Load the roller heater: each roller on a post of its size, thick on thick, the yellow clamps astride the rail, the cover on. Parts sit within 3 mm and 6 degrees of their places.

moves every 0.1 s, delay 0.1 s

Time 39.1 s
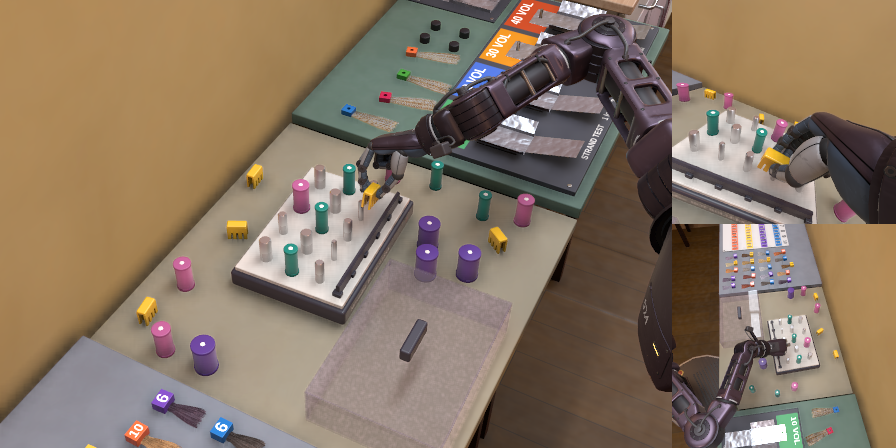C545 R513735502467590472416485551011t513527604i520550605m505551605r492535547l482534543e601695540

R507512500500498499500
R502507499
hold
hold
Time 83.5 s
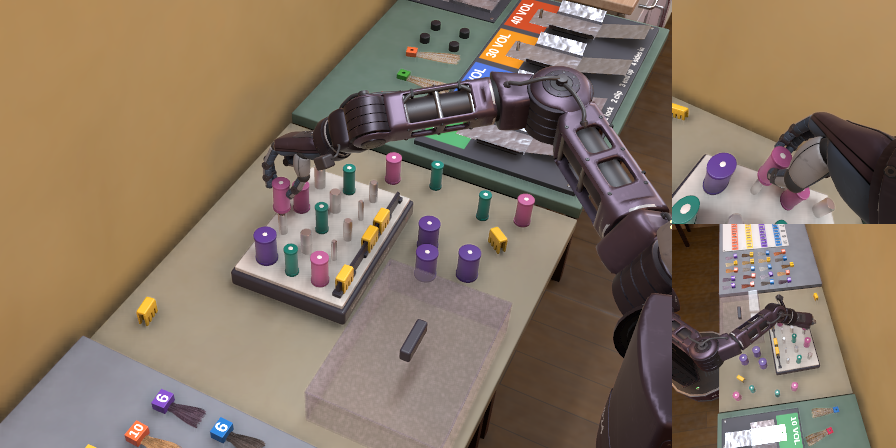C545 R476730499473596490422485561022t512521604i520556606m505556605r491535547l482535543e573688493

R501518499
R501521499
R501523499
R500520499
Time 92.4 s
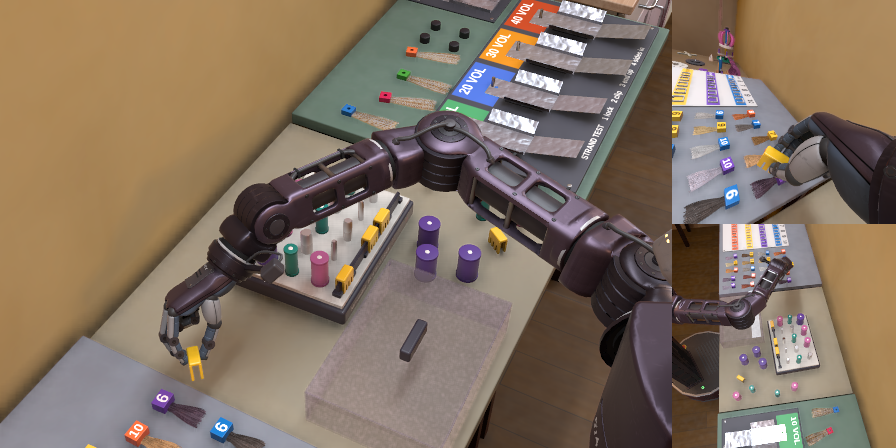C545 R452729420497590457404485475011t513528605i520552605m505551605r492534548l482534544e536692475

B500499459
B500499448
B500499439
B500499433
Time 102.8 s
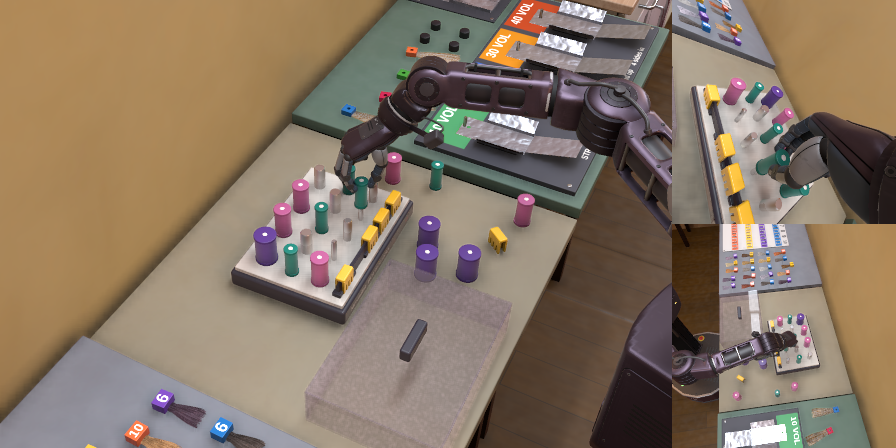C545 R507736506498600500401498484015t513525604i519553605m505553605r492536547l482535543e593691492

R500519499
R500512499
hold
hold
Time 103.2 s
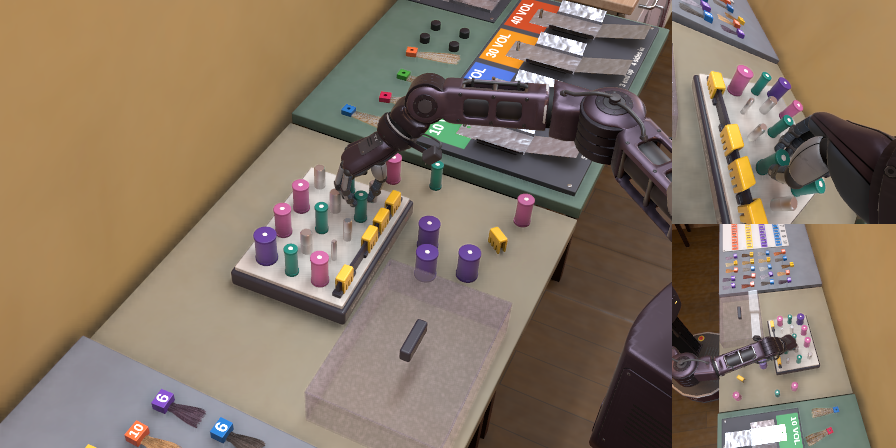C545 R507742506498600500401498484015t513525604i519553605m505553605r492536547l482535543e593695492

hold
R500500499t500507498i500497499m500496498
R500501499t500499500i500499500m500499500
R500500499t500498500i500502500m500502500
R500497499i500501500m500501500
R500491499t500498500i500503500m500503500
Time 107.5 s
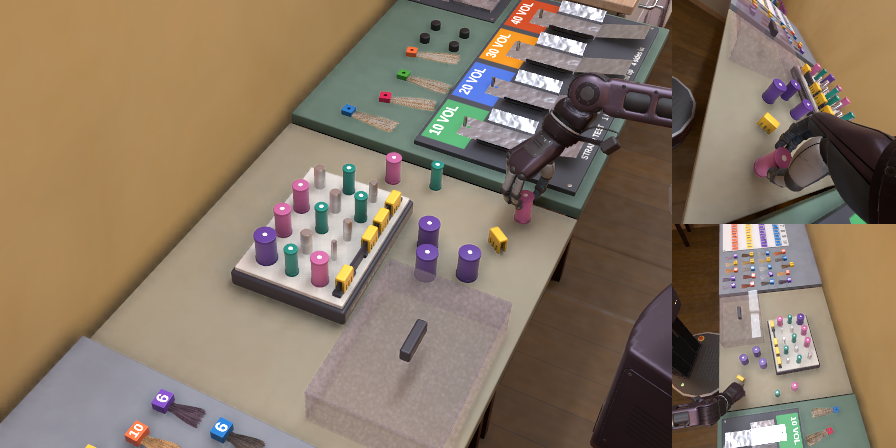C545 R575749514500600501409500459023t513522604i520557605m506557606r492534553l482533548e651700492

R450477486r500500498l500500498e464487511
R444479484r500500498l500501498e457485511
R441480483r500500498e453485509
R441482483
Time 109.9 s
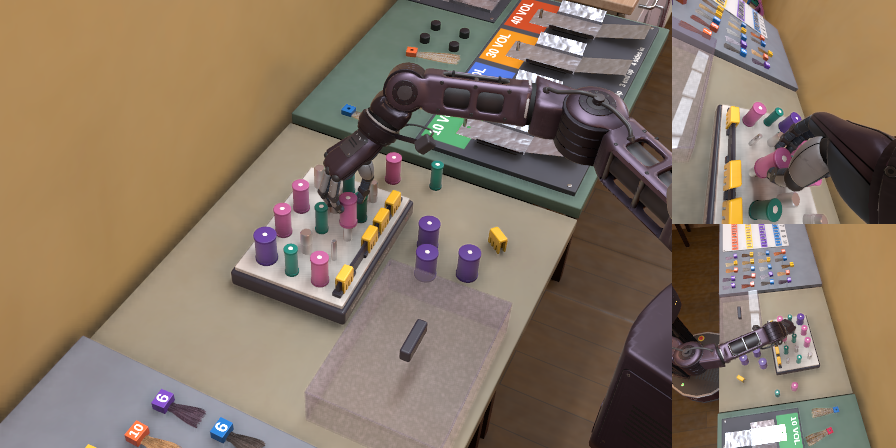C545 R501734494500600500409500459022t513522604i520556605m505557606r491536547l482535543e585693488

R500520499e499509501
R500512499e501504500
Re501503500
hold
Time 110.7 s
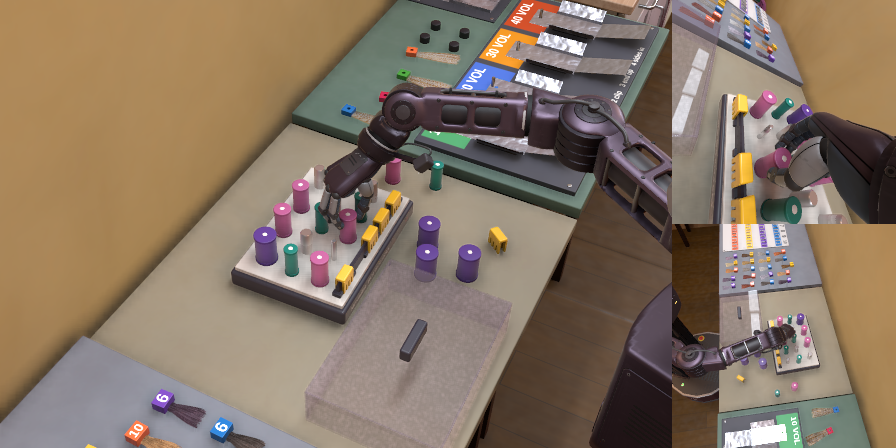C545 R501742494500600500409500459022t513521604i520556605m505557606r491536547l482535543e585696488

R500500499t500498500i500502500m500502500
R500497499t500496500i500504500m500504500
R500490499t500496500i500505500m500505500
R501482499r500500501l500500501
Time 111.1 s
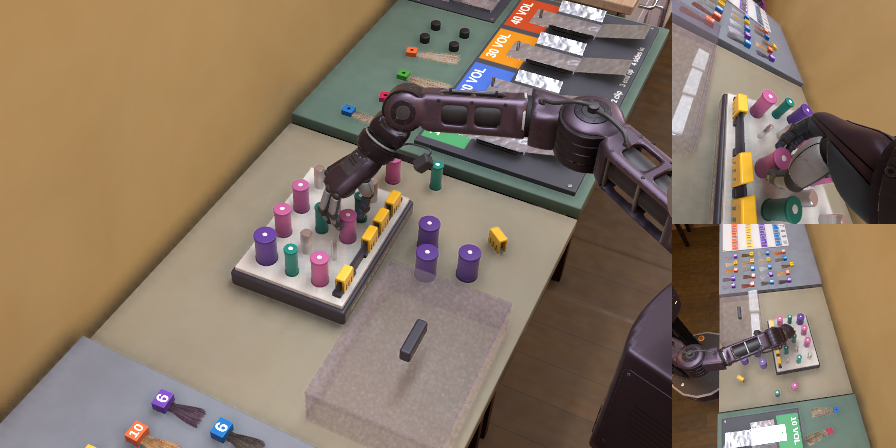C545 R501742494500600500409500459027t513519605i520558605m505559606r491536547l482535543e585696488

R510478499t500499500r500499504l501498502
R522479500t500502500i500499500m500498499r500498508l501498507
R539485502500501500500t500507499i500497500m500496499l501498506
R552494504t500504500
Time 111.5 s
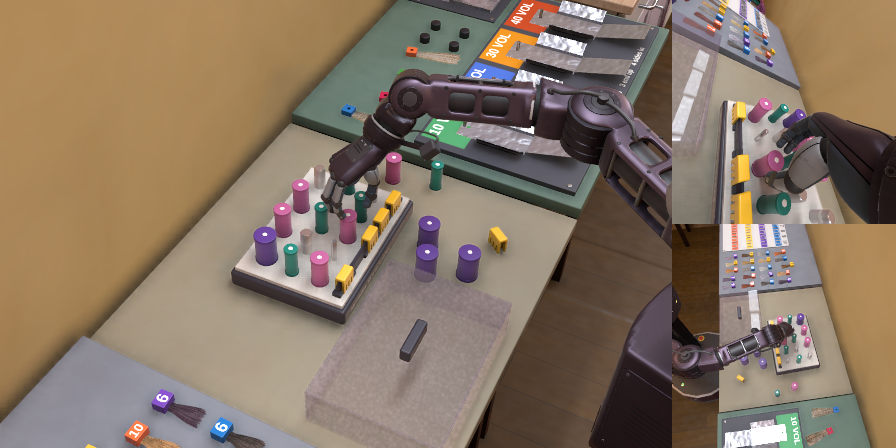C545 R506735495500600500409500459031t513518605i520561605m505561605r491534553l482533548e594692492

R560503504500501500500t500505499l500500501e563497516
R562509504t500499500m500501500
R562512503500501499500t500504499i500497499m500498499
R562514504t500498500i501500500m500501500
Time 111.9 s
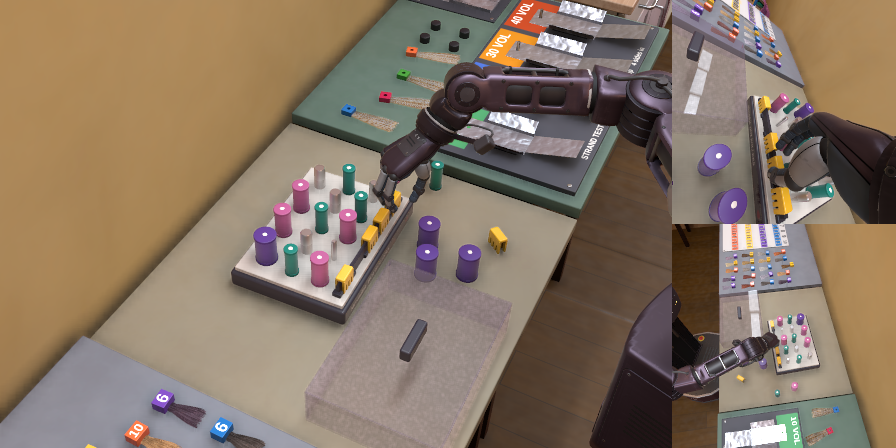C545 R526735497499600500408499460024t513522604i520559605m505559605r491534555l482533550e611691496

R562515504500501499500t500503500i500498500m500498500
R561516504t500507498i499496499m500496499r500500498l500500498
R554515503499501499500t501512497i499494498m500494498l501500498e551506491
R546516502t500496501i500502501m500501501r500500501l500500501
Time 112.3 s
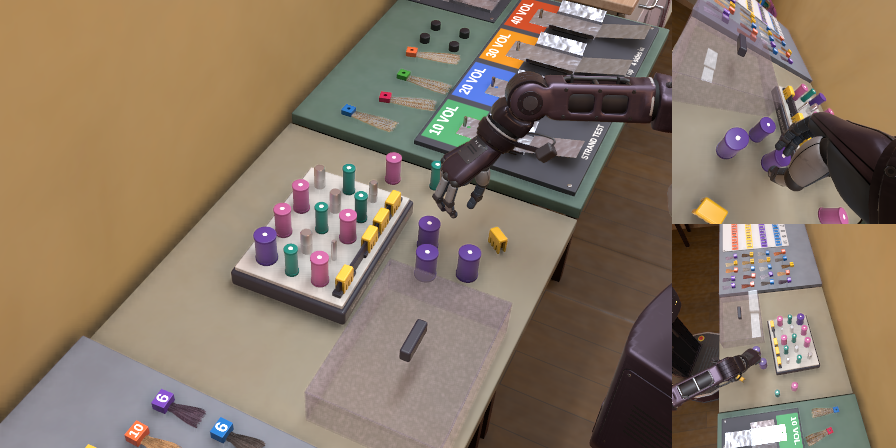C545 R549741499499600501408500461019t513525603i520556605m505557604r491534555l482533549e634695496

R531513501
R517510501l500500501
R507506500i500501500
hold
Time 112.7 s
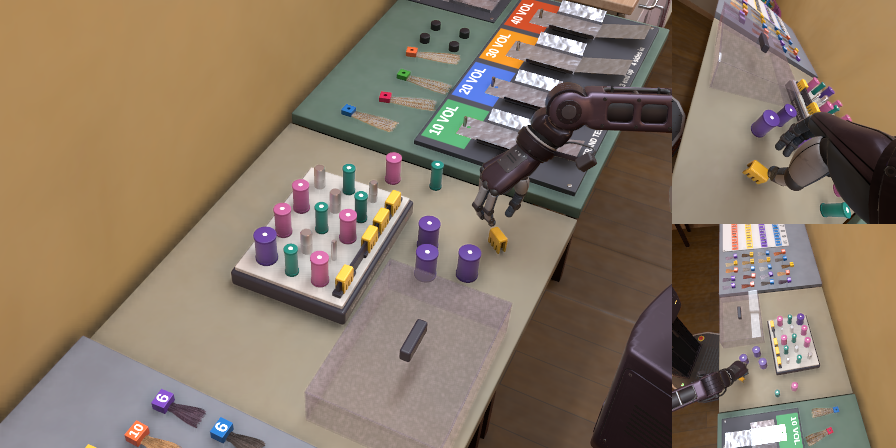C545 R562746500500600500408500462022t513522604i520558606m505558605r491534555l482532550e646697493

R500500499
hold
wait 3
R499499500
hold
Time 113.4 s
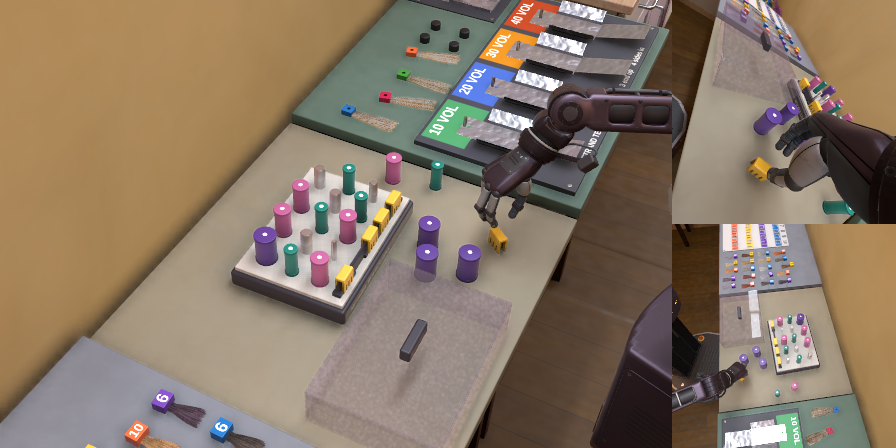C545 R563747500500600500408500462024t513521604i520558605m505558605r491534555l482532550e647697493

hold
hold
R500505499
R500511499
R500517499501500500500
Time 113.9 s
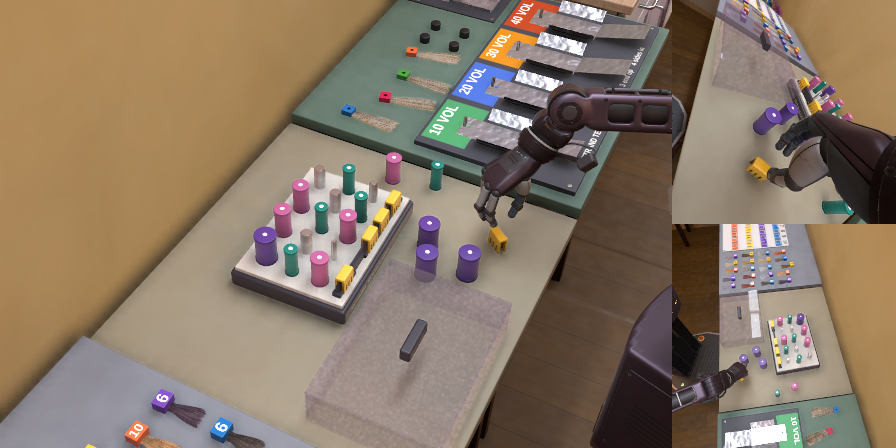C545 R563747500500600500408500462024t513521604i520558605m505558605r491534555l482532550e646697493

R499520499
R499519498
R500516499t500505500i500495500m500495500
R500510499
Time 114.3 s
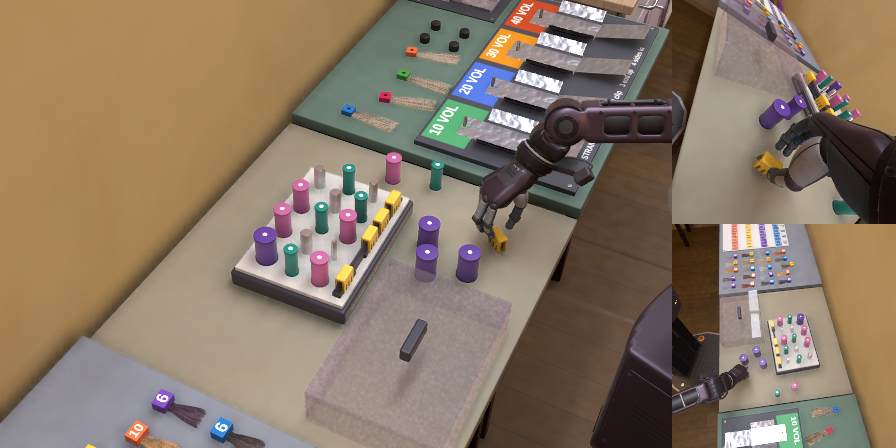C545 R563755500500600500408500462023t513521604i520557605m505558605r491534555l482532550e646700493

R500505499t500505500i500495500m500495500
Rt500504500i500494500m500495500
R500500499t500504500i500494500m500495500
Rt500501499i500499499m500499499
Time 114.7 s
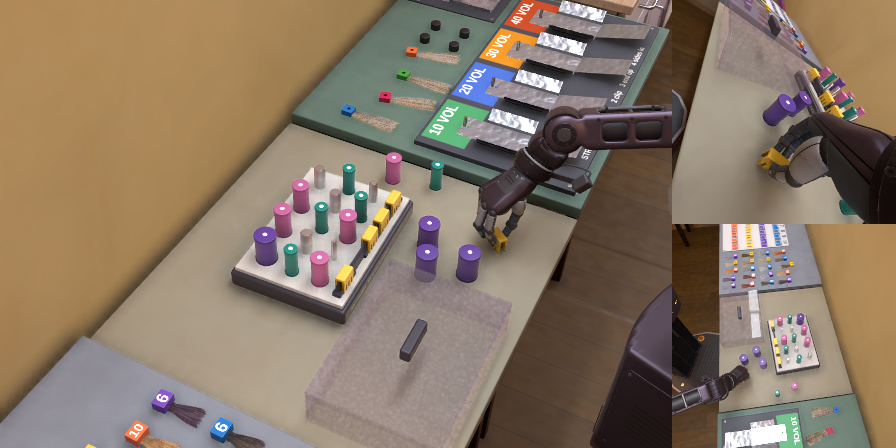C545 R563757500500600500408500462014t513526605i520552606m505552606r491534555l482532550e646700493

Rt501507497i499498498m500498498r500500499
Rt501513496i499496498m500496498r500500497l501501498
Rt501515496i499494498m500494498
R499498499t501513496l501500498
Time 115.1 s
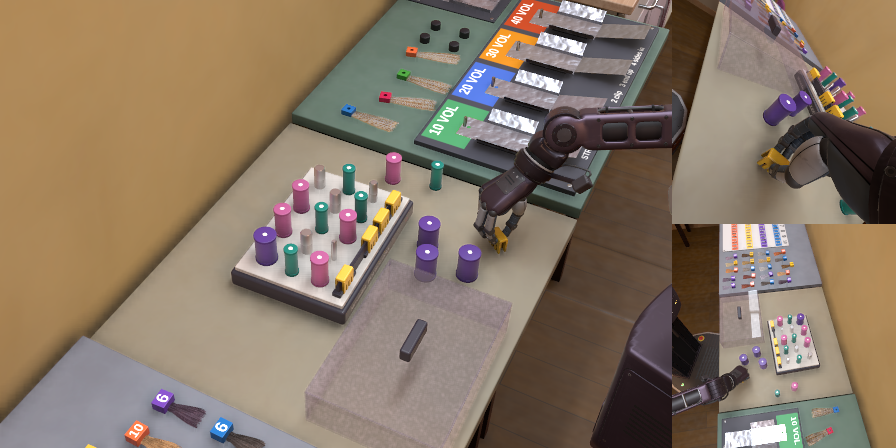C545 R563757500500600500408500462012t513527604i520551605m505551605r491534554l482533549e646701493

R498492499500501500500i499493498m500494497r500500498l500500498
R496484498r500500498
R488473495499505500500r500500498l500500498
R478466492498509500500
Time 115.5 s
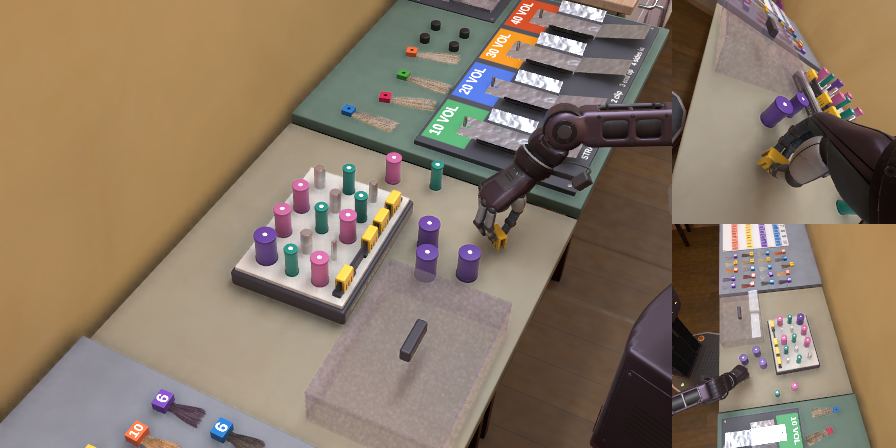C545 R562754500500600500407500463011t513527604i520551605m505551605r491534552l482533546e646700493

R465466488498514499500r500500498l501501498e477483506
R457471485497517499500e469481507
R452478484497519500500e464481506
R452483484497520500500r500501498l500501499
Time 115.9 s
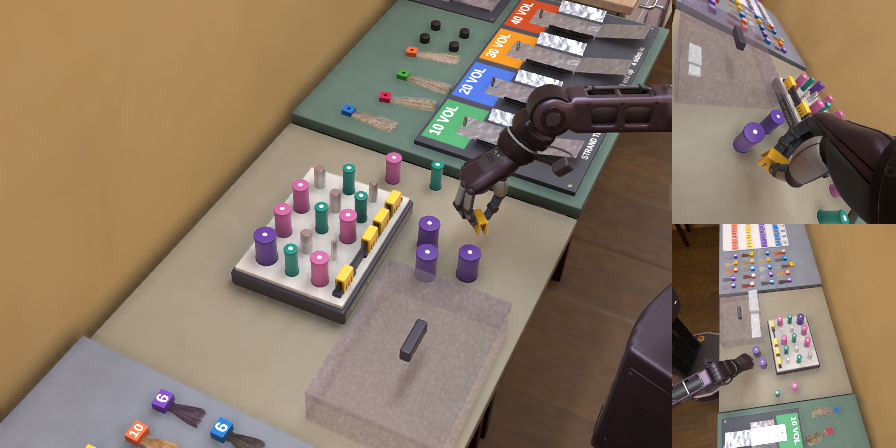C545 R551742496501600497403500478011t513527604i520551605m505551605r492534549l482534544e638694495

R452488484497520501500
R453490484496521501500
R453492483496521501500
R452493483496521501500
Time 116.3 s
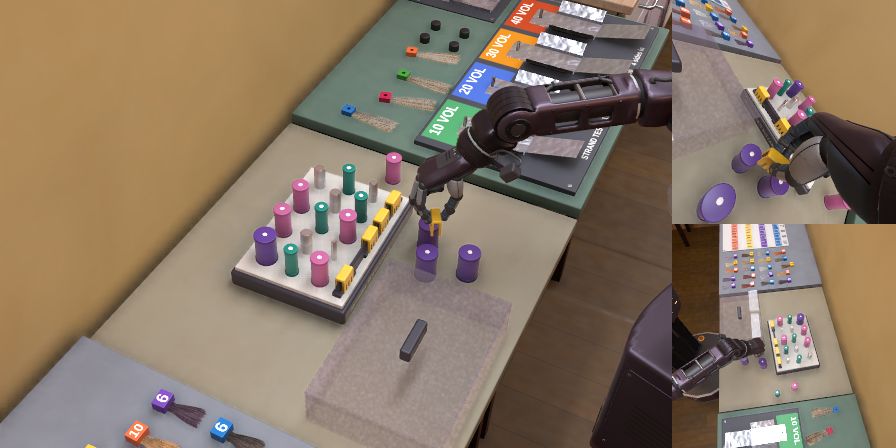C545 R533737490500600493400500503011t513527604i520551605m505551605r492535548l482535543e623688496

R452495483497520502500e454488493
R454497484497519502500e454489490
R460500486498517502500
R468504488498514502500
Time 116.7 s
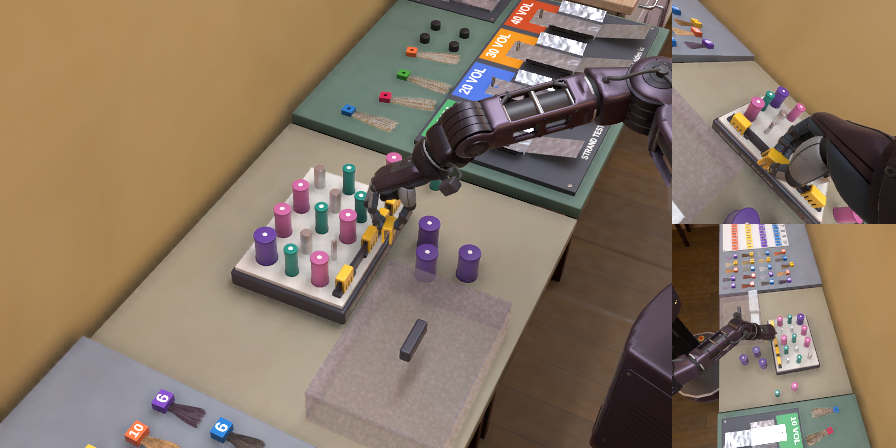C545 R513735483495599488405499532011t513527604i520551605m505551605r492535548l482535543e601683493

R479507491499510501500
R489508495
R496505497500502500500
hold
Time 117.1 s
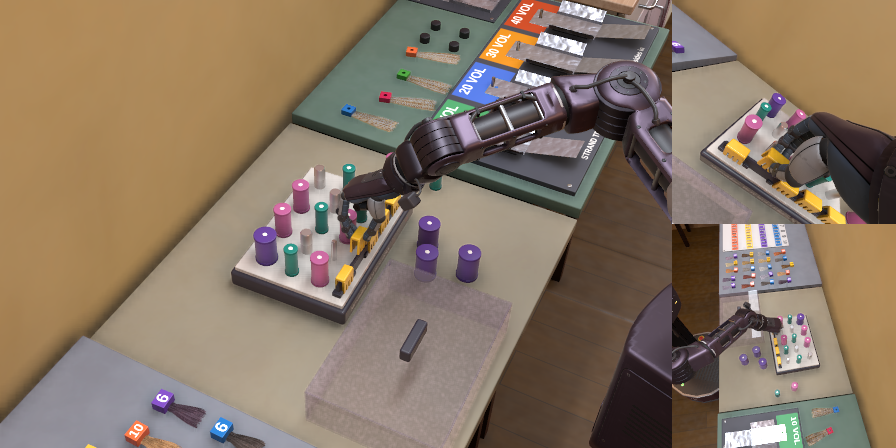C545 R505737481493599488410499543011t513527604i520551605m505551605r492535548l482535543e595684491

hold
hold
hold
R500502499499499502500
R500505500498499503500
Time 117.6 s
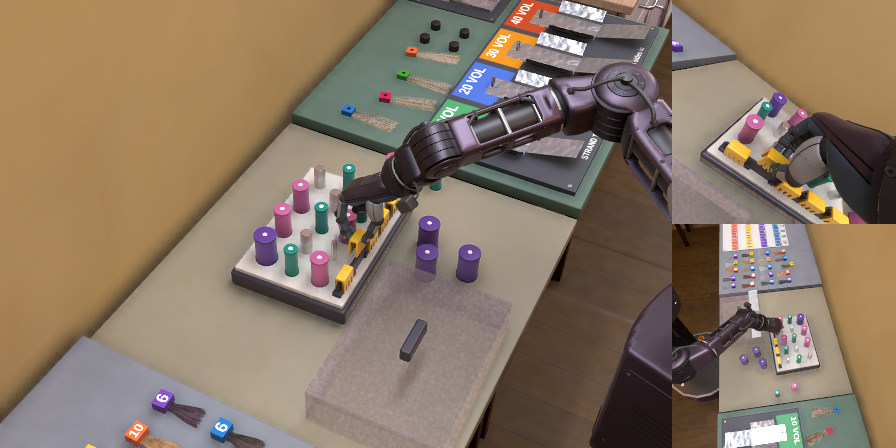C545 R505738481493599487410499543011t513527604i520551605m505551605r492535548l482535543e595685491

R501507500
R501507499499500501500
R500512498
R500516498
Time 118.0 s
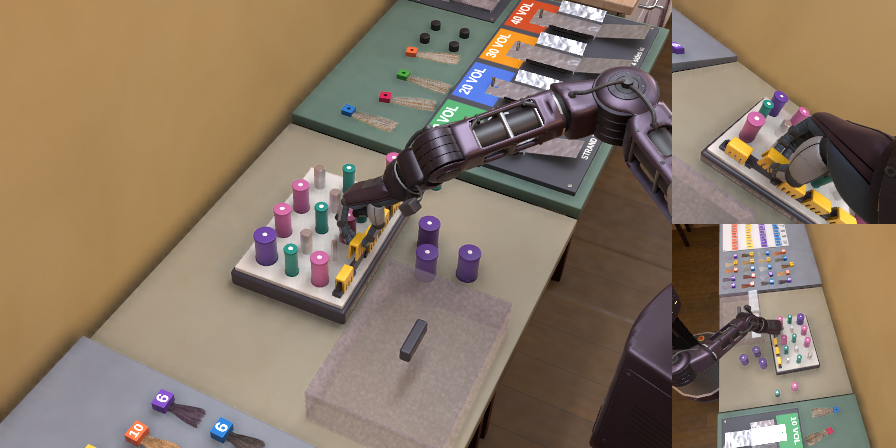C545 R505741481490598485409497542011t513527604i520551605m505551605r492535548l482535543e596687492

R500514500
R501507500501500499500
R500502499504500498500
R499501496508500496500
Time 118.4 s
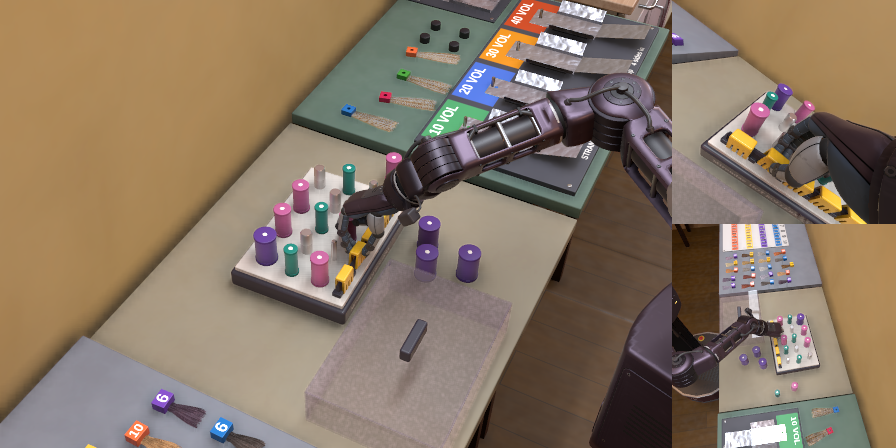C545 R505745481491599486409498542011t513527604i520551605m505551605r492535548l482535543e596690492

R498502495509500496500
R498502495509500496500
R499501496506500497500
hold
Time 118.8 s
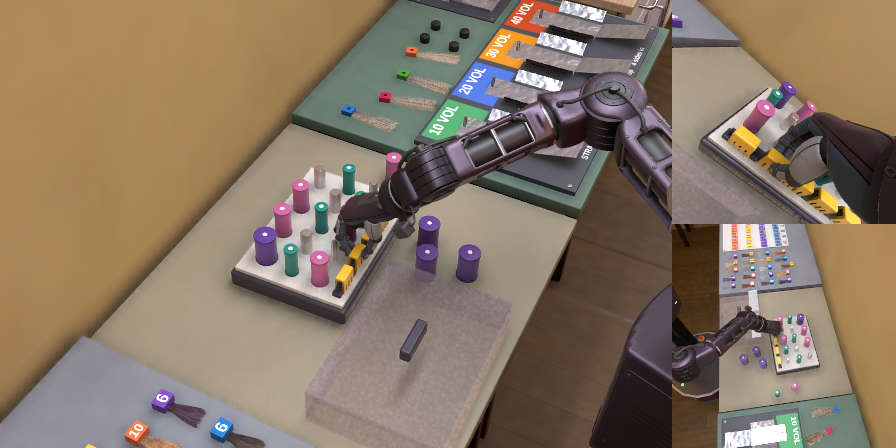C545 R505746480496600497409498542011t513527604i520551605m505551605r492535548l482535543e592688491

hold
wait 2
R499500498501500500500t501509497i499495498m500496498r500501499
R499501498t500503499i500498499m500499499
R500500498t500499500i500501500m500501500r500499500
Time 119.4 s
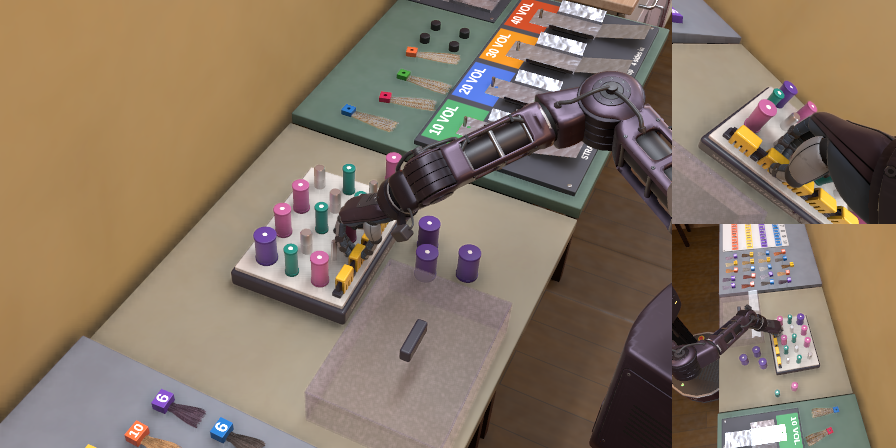C545 R505746480497600498409498542011t513527604i520551605m505551605r492535548l482535543e591687490

R500498499t500497500i500503500m500503500r500499500
R500491499i500503500m500503500e499491498
R502485499
R510482499499501500500i500502500r500500502l500499501
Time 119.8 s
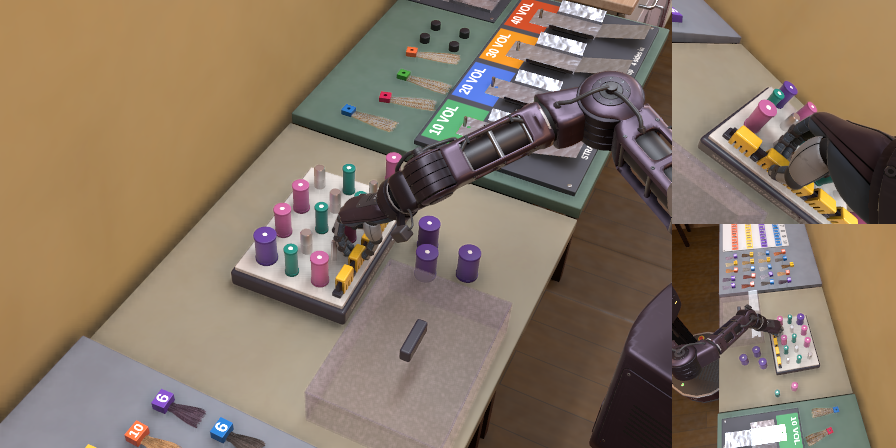C545 R505746480497600498409498542017t513524604i520554605m506554605r492535548l482535543e591687490

R521484500497503501500t500494500i500507500m500506500r500499505l501498503
R535490503495505502500t500488500i500512500m500512500l500499504
R547497505493506503500
R554502505493506503500r500500502l500500502
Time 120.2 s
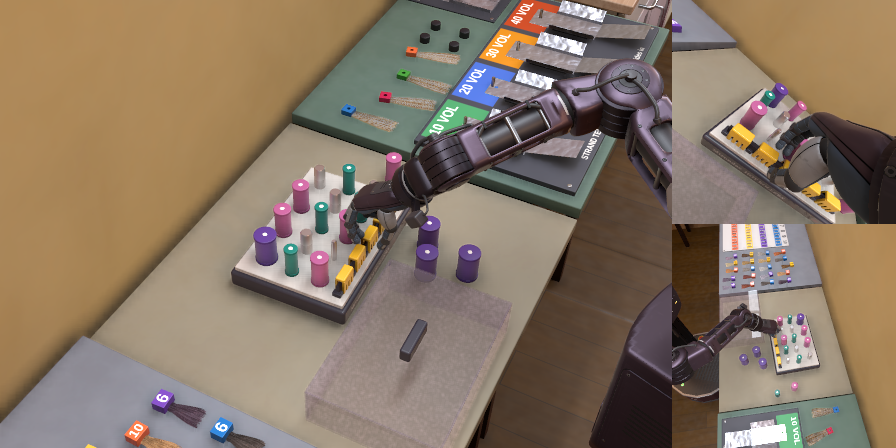C545 R512740481495600495411498545029t513519604i520561605m506560605r492534552l482533546e598683492

R556505505492506503500r500500502
R556506504492506503500l500500501e561508505
R555508505492506503500r500500502l500500501
R548508504494506503500l500500501
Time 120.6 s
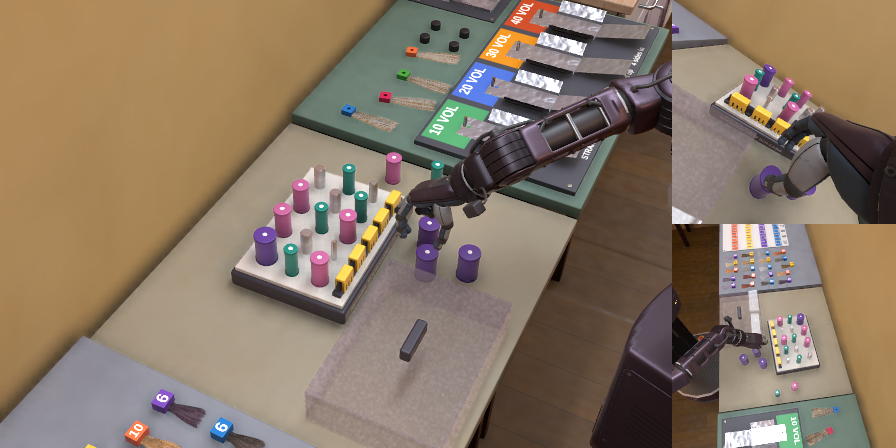C545 R532742483490599486415499553042t513512604i520567605m506567605r492534554l482533548e621687496

R539510503495505502500l500500501
R525509501496503502500
R514508500
R506505500l501500501
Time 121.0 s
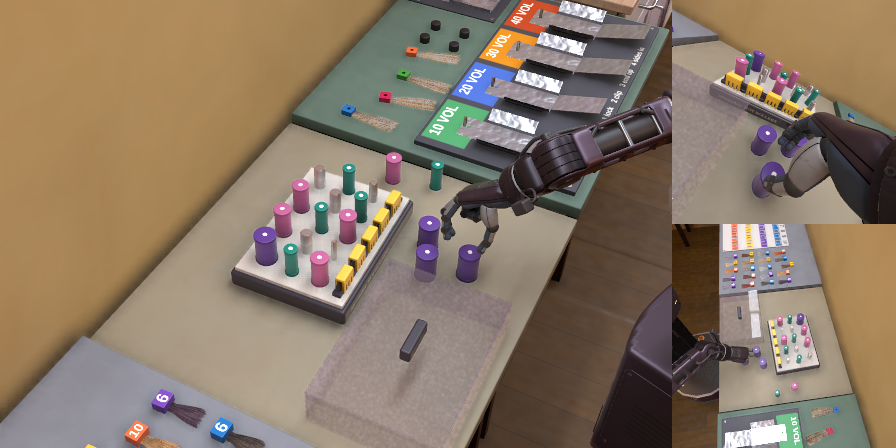C545 R548745484485597480419499558042t513512604i520567605m506567605r492534555l482533549e638691495

hold
hold
hold
R499505499
R499511499
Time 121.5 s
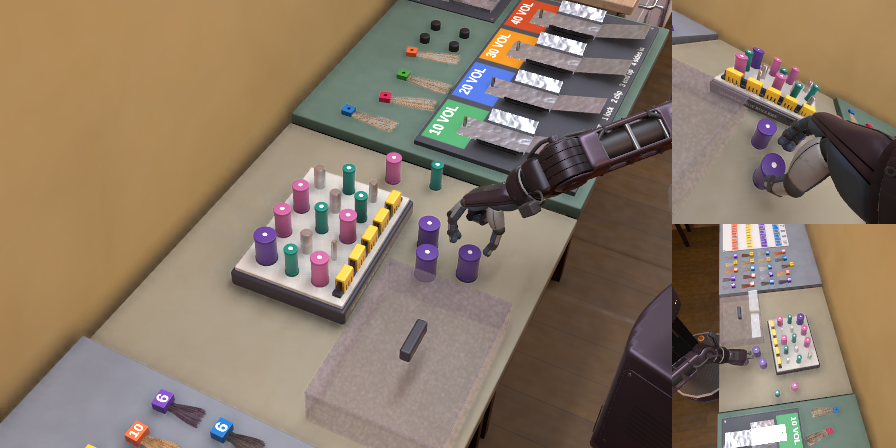C545 R549746484485597479419500558042t513512604i520567605m506567605r492534555l483533550e640692495

R499516499
R500516499t500505500i500495500m500496500
R500512499
R500506499t500505500i500495500m500496500
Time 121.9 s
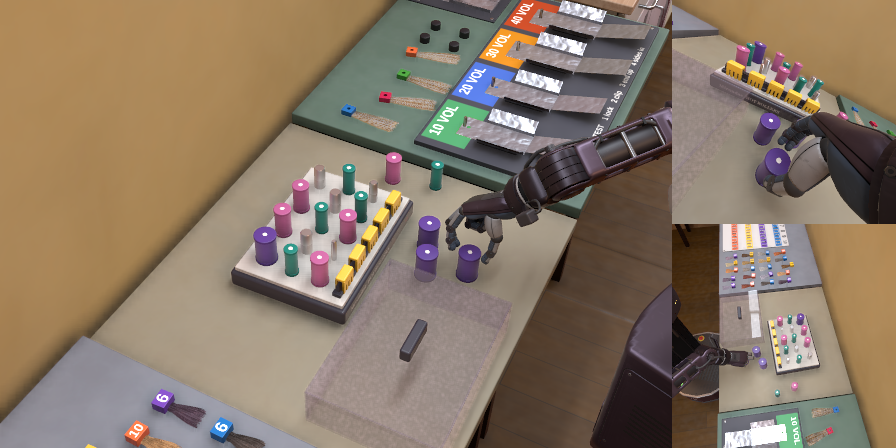C545 R549752484485597479419500558038t513514604i520564605m506565605r492534555l483533550e639695495

R499502499t500504500i500495500m500496500
Ri500495500m500496500
Rt500498500i500501500m500496500
R500500499t500503500i500499500m500499500
Rt500509499i499496499m500498499r500500498l500500499
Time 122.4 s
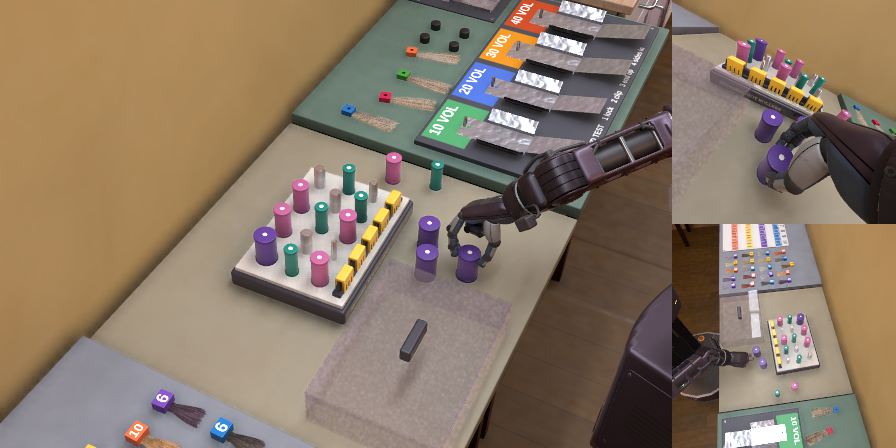C545 R549753484485597479419500558032t513516604i520560605m506560605r492534555l483533550e639695495

Rt501513498i499494499m500497499l500500498
Rt500509498i499495499r500500497
R500500499t500509498i499494499m500495499l500500498
Rt500509498r500500498l500500498
Rt501510498r500500498
Rr500500498l501500498
Rt501511498r500500498
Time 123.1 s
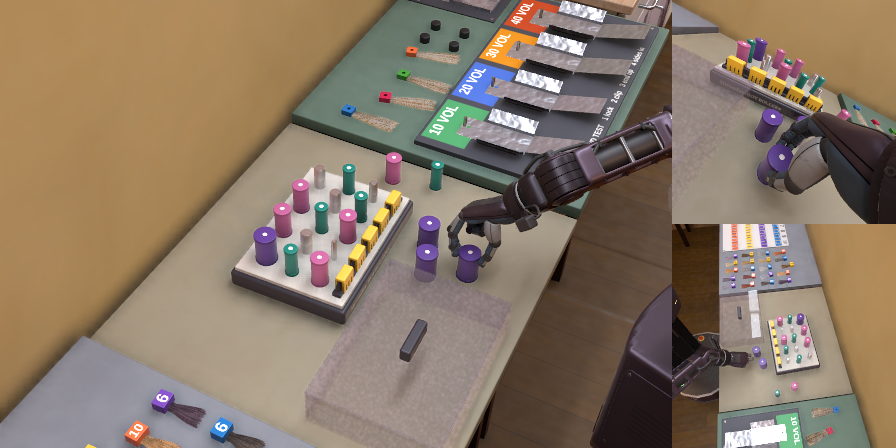C545 R549753484485597479419500558030t513517604i520560605m506560605r492534551l482533547e639695495

Rr500500498l500500498
R499496499i500494499r500500498l500500498
R499487499t501512498r500501498
R494474501500502500500l500501499
R487461505500504500500i499493499m499495499e492479500
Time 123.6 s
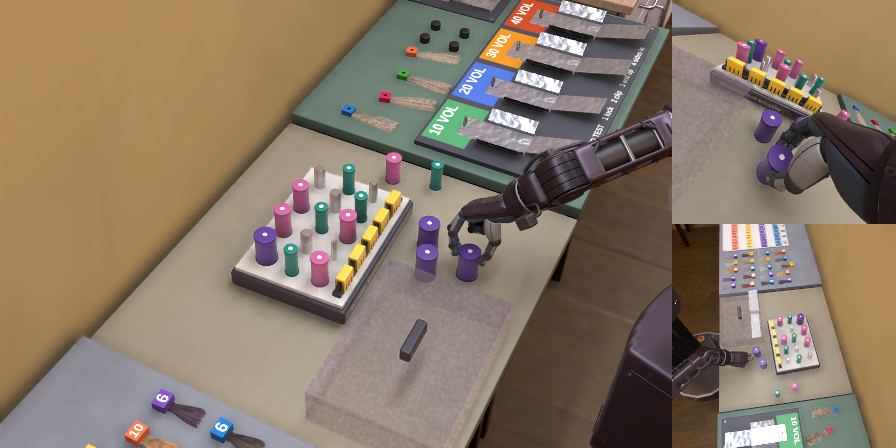C545 R549750484485597479419500558030t513518604i521560605m506560605r492534548l482533544e639694495

R476456511500507500500m499494498r499501499l500501499e480474501
R466458517500509500500
R456464521500512500500t501513497i499493498l500501499
R450472524500514500500r500501499
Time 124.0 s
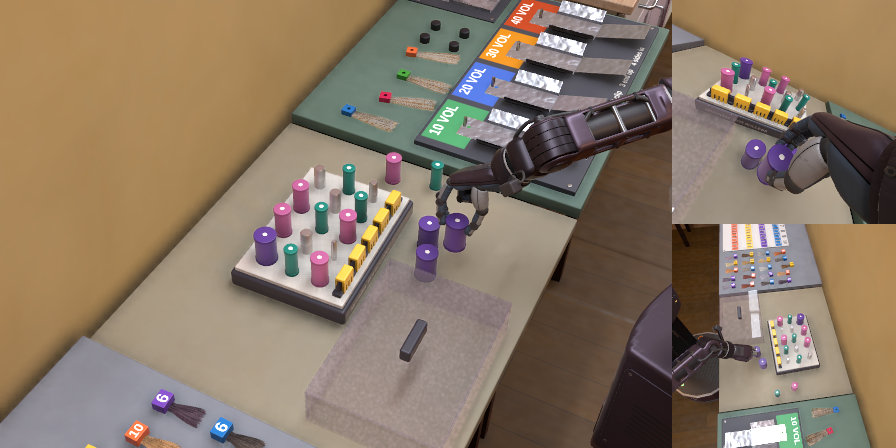C545 R541736488483597480424500564029t513518604i520560606m505560605r491535547l482535543e633686495

R447479526501516500500
R446485527501516500500r500501500e444489494
R445489527501516500500e442492490
R444491527501516500500e440496486
